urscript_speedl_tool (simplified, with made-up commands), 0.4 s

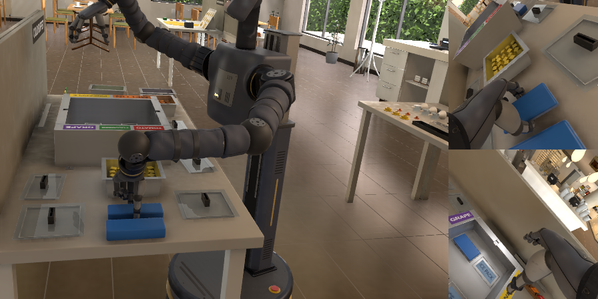R -457 234 1659, 0 100 0, -84 0 -54, 96, tips 15 -12 123, 21 106 124, 4 106 125, -13 107 122, -28 104 102. L -178 571 1053, 3 99 -12, 26 -12 -96, 54, tips 15 -12 125, 24 -80 126, 6 -80 126, -10 -40 66, -21 -40 59. Base. Camera 576, 3 34 94, 100 -9 0

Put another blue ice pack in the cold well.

right: speedl(in_tool([0.000, 0.000, 0.000, 0.00, 0.00, 0.00]), a=5)
right: rq_move(0)
right: set_thumb([0.000, 0.000, 0.000])
right: set_index([0.000, 0.000, 0.000])
right: set_middle([0.000, 0.000, 0.000])
right: set_ring([0.000, 0.000, 0.000])
right: set_little([0.000, 0.000, 0.000])
left: speedl(in_tool([0.000, 0.002, -0.015, 0.00, 0.00, 0.00]), a=5)
left: rq_move(160)
left: set_thumb([0.002, -0.038, -0.005])
left: set_index([-0.002, 0.013, -0.002])
left: set_middle([0.000, 0.014, -0.004])
left: set_ring([0.000, 0.000, -0.006])
left: set_little([-0.001, 0.000, -0.005])
set_base([0.000, 0.000, 0.000])
